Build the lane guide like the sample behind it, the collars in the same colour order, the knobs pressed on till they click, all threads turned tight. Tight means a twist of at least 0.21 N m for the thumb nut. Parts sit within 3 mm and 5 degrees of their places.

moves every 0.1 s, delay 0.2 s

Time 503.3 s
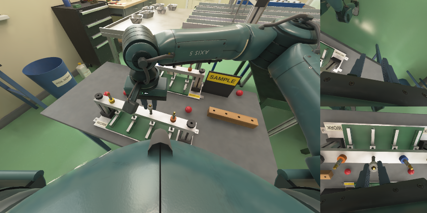C552 R491579309501599511400500507020e565529313 L382567280500600500400500498040e369540212 E500552

R500505500
R500506500
R500506500
R500506500
R500506500
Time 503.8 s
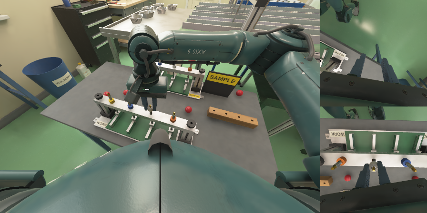C552 R491581309500600500400500507020e566532313 L382567280500600500400500498040e369540212 E500552

R500506500
R500506500
R500506500
R500506500
R500505500
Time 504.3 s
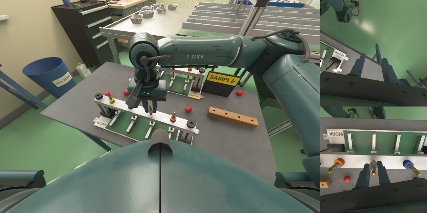C552 R491585309500600501400500507020e566534314 L382567280500600500400500498040e369540212 E500552

R500505500
R500506500
R500505500
hold
R500501500
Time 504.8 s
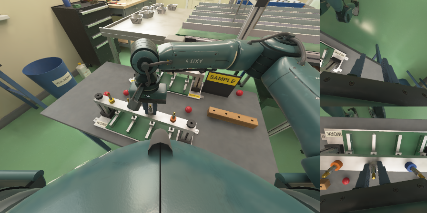C552 R491588309500600501400500507020e566535314 L382567280500600500400500498040e369540212 E500552

hold
hold
R500501500500499500520
hold
R500501500500500500500
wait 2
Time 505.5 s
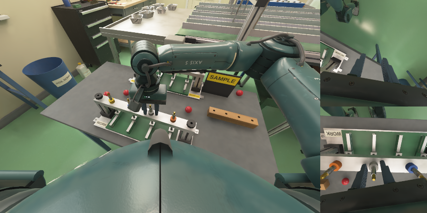C552 R491588309500600501400500507037e566536314 L382567280500600500400500498040e369540212 E500552

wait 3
R500488500 L505505509500500500518
R501474500 L510511521500501500500
R507459500 L515516533
R515452499500502500500 L519520541500501500500
R532458497500504500500 L522523547500501500500
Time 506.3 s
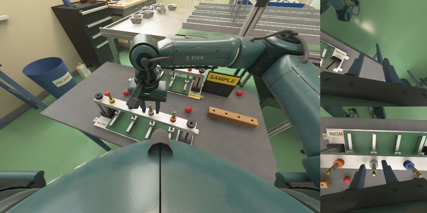C552 R491581309500600501400500507040e567531313 L385570286500600500400500499056e368539219 E500552

R548471496500506500500 L523525549500502500500
R559485496500507500500 L525525550
R563496495499507500500 L524525551501501500500
R564501494499507499500e560505470 L523525551501501500500
R565502494499508499500 L524525551501502500500
